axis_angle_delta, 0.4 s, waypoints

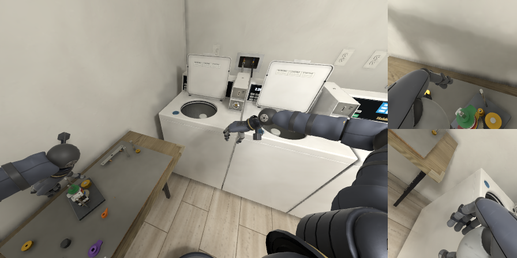R 518 -398 1014, 11 -7 -99, 73 68 3, 39, tips 15 19 125, 21 74 126, 4 74 125, -12 74 122, -28 76 110. L 546 365 1014, 25 5 -97, 12 -99 -2, 96, tips 15 12 123, 23 -106 124, 6 -105 125, -10 -40 66, -22 -39 60. Base. Camera 130 -30 1511, 71 -27 -65, -35 -94 0

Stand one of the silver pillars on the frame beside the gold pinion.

right position: 0.0 0.0 0.0; gripper: 4.0; thumb: 0.0 0.0 0.0; index: 0.0 0.0 0.0; middle: 0.0 0.0 0.0; ring: 0.0 0.0 0.0; little: 0.0 0.0 0.0
left position: 2.8 -3.1 2.2; rotation: 0.02 0.16 -0.99 14.6; gripper: 6.5; thumb: 0.0 -1.9 0.1; index: 0.0 2.0 0.1; middle: 0.0 2.1 0.0; ring: 0.0 0.0 -0.1; little: 0.1 -0.1 -0.1
base: 0.0 0.0 -0.1
